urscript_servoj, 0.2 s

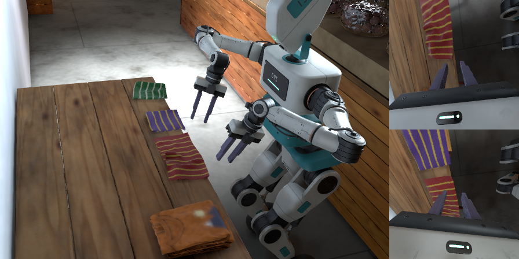R joints 99 38 -88 124 -99 83 16, 426 -85 900, 33 13 -94, -90 34 -27, 47. L joints 105 70 -96 130 -92 71 -30, 429 212 905, 36 -24 -90, -93 0 -37, 40. Torso joints 262. Base. Camera 1015 1431 1864, -30 -79 -53, -95 32 6
servoj([1.7317, 0.6678, -1.5404, 2.1701, -1.7205, 1.4497, 0.2806]) # right
rq_move(162) # right
servoj([1.8395, 1.2157, -1.6698, 2.2755, -1.6128, 1.2335, -0.5298]) # left
rq_move(175) # left
set_torso([0.262])
set_base([0.000, 0.000, 0.0000])

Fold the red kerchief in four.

servoj([1.7155, 0.7105, -1.5652, 2.2291, -1.8071, 1.4140, 0.1731]) # right
servoj([1.8147, 1.1936, -1.6857, 2.3166, -1.7067, 1.2052, -0.4530]) # left
